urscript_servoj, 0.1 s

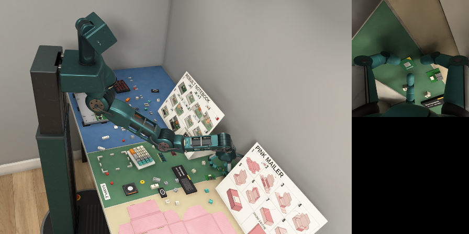R joints 17 55 56 32 -85 130, 668 -120 7, 0 0 -100, -79 -61 0, 47, tips 0 -32 136, 28 16 137, -27 16 136. Torso joints 532. Base. Camera 104 -1123 1139, 22 76 -61, 98 -17 14
servoj([0.2971, 0.9567, 0.9728, 0.5511, -1.4896, 2.2712])
rq_move(174)
set_thumb([0.000, -0.032, 0.136])
set_index([0.028, 0.016, 0.137])
set_middle([-0.027, 0.016, 0.136])
set_torso([0.532])
set_base([0.000, 0.000, 0.0000])

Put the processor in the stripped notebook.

servoj([0.2972, 0.9460, 0.9604, 0.5519, -1.4678, 2.2591])
set_index([0.027, 0.016, 0.136])
set_base([0.000, 0.000, 0.0002])
